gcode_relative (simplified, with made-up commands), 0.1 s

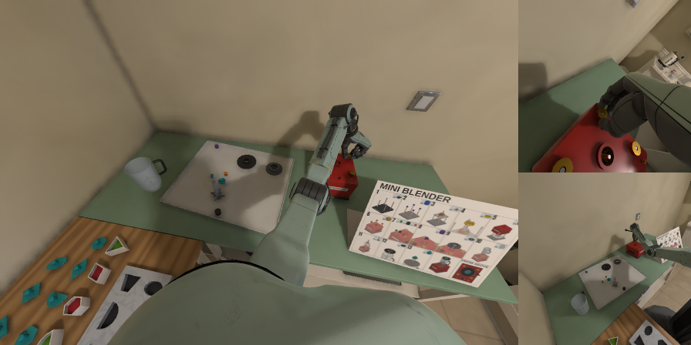R 421 -698 143, 0 0 -100, -42 -91 0, 13, tips 13 41 147, 31 75 149, 7 71 149, -14 52 67. Base. Head -29 49. Camera 98 -37 713, 57 -31 -76, -48 -88 0

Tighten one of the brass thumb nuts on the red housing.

G91 G1 X0.2 Y-0.2 Z-0.4 A0.0 B0.0 C-4.9 S0.2
